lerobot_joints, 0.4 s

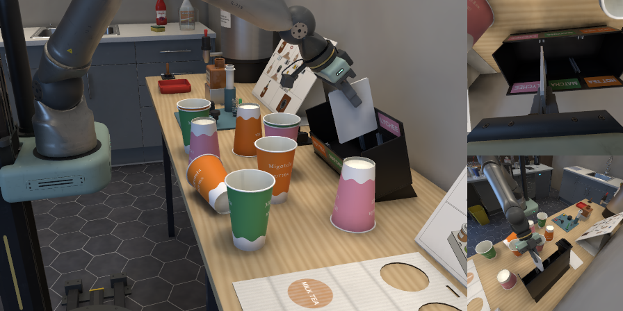R joints 56 39 43 88 -18 24 -14, 689 -256 210, 66 0 -75, 0 100 0, 3. Torso joints 521. Camera 180 -1163 502, 23 89 -39, 97 -25 0
{"j1.pos": 55.9, "j2.pos": 38.5, "j3.pos": 43.3, "j4.pos": 88.1, "j5.pos": -17.9, "j6.pos": 24.1, "j7.pos": -14.5, "grip.pos": 3, "t1.pos": 520.9}

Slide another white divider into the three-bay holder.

{"j1.pos": 53.2, "j2.pos": 41.2, "j3.pos": 40.9, "j4.pos": 87.1, "j5.pos": -19.0, "j6.pos": 21.8, "j7.pos": -13.8, "grip.pos": 0, "t1.pos": 520.9}
